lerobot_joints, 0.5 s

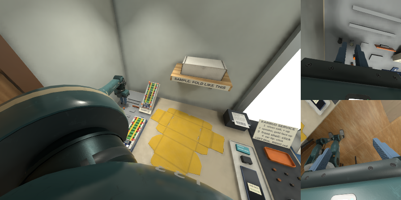R joints 30 107 -6 123 -64 102 -150, 284 -395 400, 0 0 -100, 0 -100 0, 110. L joints 18 56 2 47 -128 83 -11, 354 675 41, 1 0 -100, 43 -90 0, 22. Torso joints 478. Base. Head 47 41. Camera 87 61 612, 51 55 -66, 73 -68 0
{"right_j1.pos": 30.3, "right_j2.pos": 106.8, "right_j3.pos": -6.3, "right_j4.pos": 122.9, "right_j5.pos": -63.7, "right_j6.pos": 102.1, "right_j7.pos": -149.7, "right_grip.pos": 100, "left_j1.pos": 18.0, "left_j2.pos": 56.5, "left_j3.pos": 1.9, "left_j4.pos": 46.9, "left_j5.pos": -127.9, "left_j6.pos": 83.3, "left_j7.pos": -10.6, "left_grip.pos": 20, "t1.pos": 478.0, "forward.pos": 0.0, "left.pos": 0.0, "turn_left.pos": 0.0, "pan.pos": 46.9, "tilt.pos": 41.3}

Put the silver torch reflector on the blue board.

{"right_j1.pos": 30.4, "right_j2.pos": 106.8, "right_j3.pos": -6.4, "right_j4.pos": 122.9, "right_j5.pos": -63.7, "right_j6.pos": 102.1, "right_j7.pos": -149.7, "right_grip.pos": 100, "left_j1.pos": 19.1, "left_j2.pos": 55.4, "left_j3.pos": 0.9, "left_j4.pos": 44.9, "left_j5.pos": -128.5, "left_j6.pos": 81.6, "left_j7.pos": -11.1, "left_grip.pos": 20, "t1.pos": 478.0, "forward.pos": 0.0, "left.pos": -0.2, "turn_left.pos": 0.0, "pan.pos": 46.9, "tilt.pos": 41.3}
